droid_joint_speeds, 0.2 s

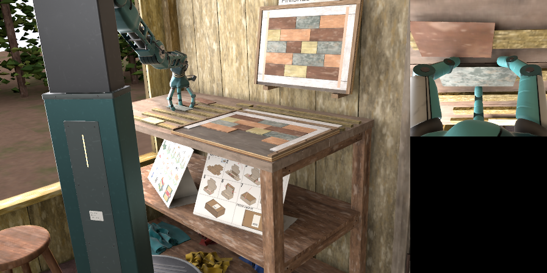R joints 2 44 41 24 -51 141, 661 15 19, 0 0 -100, -89 -46 0, 80, tips 0 -49 152, 42 24 152, -42 24 152. Torso joints 698. Base. Camera -1157 -704 452, 91 31 -29, 30 -95 -8

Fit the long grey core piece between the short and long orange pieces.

[0.00, 0.00, -0.01, 0.00, 0.00, 0.00, 0.46, 0.000, 0.008, 0.000, 0.000, 0.000, 0.000, 0.007, -0.003, 0.001, 0.000, 0.000, 0.000, 0.00]
